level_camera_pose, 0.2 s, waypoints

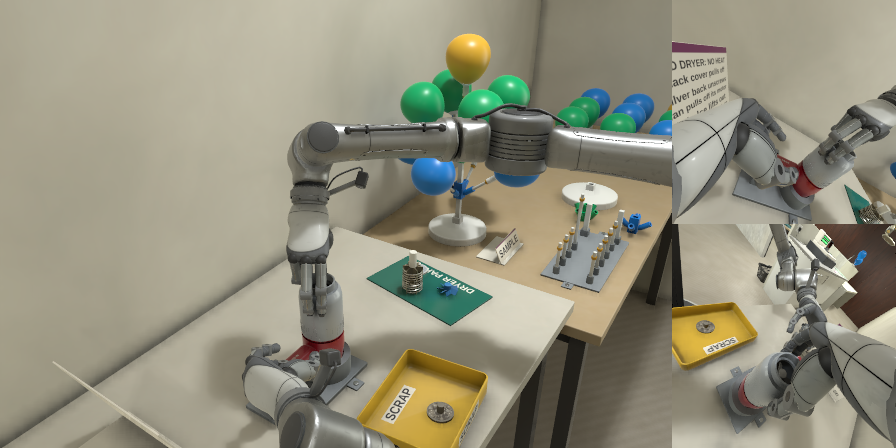R -51 564 834, 0 100 1, -11 1 -99, 74, tips 11 6 134, 26 95 135, 7 96 135, -12 47 60. L -87 584 702, 27 33 90, 96 0 -29, 30, tips 13 -19 134, 16 -82 135, 7 -47 81, -11 -43 72. Base. Camera 735, -2 46 89, 100 4 0
R487641458500600501489501401074t500500500i500500500m500500500r500500500 L478646426527533590596500471030t500500500i500500500m500500500r500500500 B500500500

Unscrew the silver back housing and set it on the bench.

R488641459501600500451501413083t499496500i499506500m500504500r500499505 L478646426527534590596500471030
